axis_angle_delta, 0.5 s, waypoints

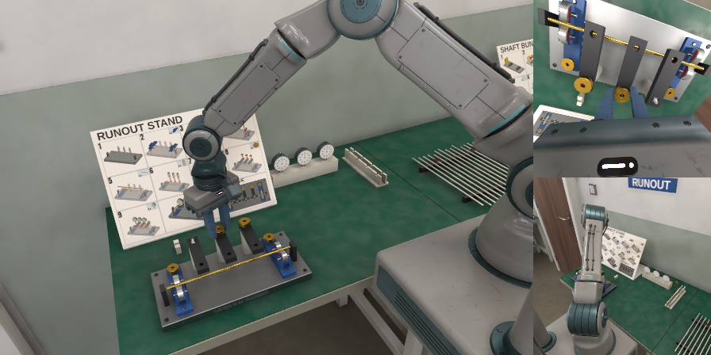R 413 448 113, 0 0 -100, -38 92 0, 25. Base. Camera -246 560 668, 79 -28 -55, -37 -93 -6

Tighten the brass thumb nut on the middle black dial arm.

position: -0.1 -0.1 0.0; rotation: 0.01 0.01 -1.00 20.5; gripper: 0.0
base: 0.0 0.0 0.0
